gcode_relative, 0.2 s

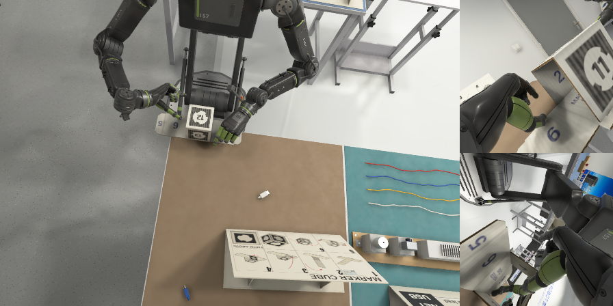R 368 -90 66, 10 91 -40, -97 0 -24, 72, tips 15 -12 123, 15 106 124, 6 44 74, -10 40 66, -22 39 60. L 478 68 33, 56 -34 -76, -65 40 -65, 22, tips 15 -21 124, 15 -73 125, 6 -43 74, -10 -40 66, -21 -39 59. Base. Camera 936 32 1101, -36 7 -93, -10 99 12

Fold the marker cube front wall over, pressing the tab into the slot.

T1 G91 G1 X-0.3 Y-1.8 Z-0.8 A-2.0 B-1.0 C-4.3 S49.8
T1 M100 (thumb) 0.0 10.2 0.6
T1 M100 (index) 0.0 -8.5 0.7
T2 G91 G1 X-0.3 Y0.9 Z2.3 A0.0 B0.0 C0.0 S38.8
